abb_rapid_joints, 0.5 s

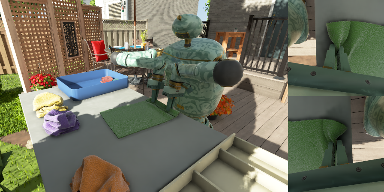R joints 111 20 -91 139 -136 111 169, 361 -46 824, 19 4 -98, -98 -8 -19, 7. L joints 122 29 -101 143 111 -95 47, 370 87 823, 18 -5 -98, 98 -10 18, 7. Torso joints 151. Base. Camera 975 620 1232, -58 -72 -39, -78 62 1
T_ROB_R: MoveAbsJ [110.6,20.0,-91.4,139.3,-136.1,111.1,168.5], vmax, fine, tool0;
T_ROB_R: g_MoveTo 7.1;
T_ROB_L: MoveAbsJ [121.5,29.3,-101.3,143.0,111.1,-95.3,47.3], vmax, fine, tool0;
T_ROB_L: g_MoveTo 7.4;
Set_torso [151.4];
Set_base [0.0,0.0,0.0];

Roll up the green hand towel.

T_ROB_R: MoveAbsJ [108.3,26.3,-84.3,126.2,-118.0,109.2,149.9], vmax, fine, tool0;
T_ROB_R: g_MoveTo 7.8;
T_ROB_L: MoveAbsJ [122.1,30.6,-98.0,126.5,133.6,-97.1,27.3], vmax, fine, tool0;
T_ROB_L: g_MoveTo 5.3;
Set_base [0.0,-0.1,0.0];
